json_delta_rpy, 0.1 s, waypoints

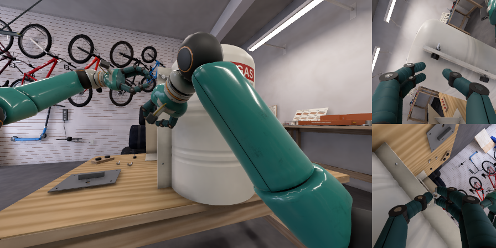R 539 153 868, 71 59 -39, -27 74 62, 5, tips 0 -11 146, 12 12 147, -12 10 146. L 632 232 1028, 16 -99 -1, -34 -5 -94, 30, tips 0 24 146, 12 -23 146, -12 -23 146. Base. Head 8 0. Camera 173 12 857, 99 13 0, 13 -99 0

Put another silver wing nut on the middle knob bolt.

{"right": {"position": {"x": 4.0, "y": -29.7, "z": -5.0}, "rotation": {"roll": 14.6, "pitch": -5.0, "yaw": -15.1}, "grip": 0.00, "thumb": {"thumb_x": 0.0, "thumb_y": 5.7, "thumb_z": -2.2}, "index": {"index_x": 0.0, "index_y": -5.2, "index_z": -1.6}, "middle": {"middle_x": 0.0, "middle_y": -2.6, "middle_z": -1.1}}, "left": {"position": {"x": 0.0, "y": 0.6, "z": -0.7}, "rotation": {"roll": 0.0, "pitch": 0.0, "yaw": -0.6}, "grip": 0.25, "thumb": {"thumb_x": 0.0, "thumb_y": 0.8, "thumb_z": -0.1}, "index": {"index_x": 0.0, "index_y": -0.8, "index_z": 0.1}, "middle": {"middle_x": 0.0, "middle_y": 0.0, "middle_z": -0.3}}, "base": {"forward": 0.3, "left": 0.1, "turn_left": 0.0}, "head": {"pan": -0.8, "tilt": 0.3}}
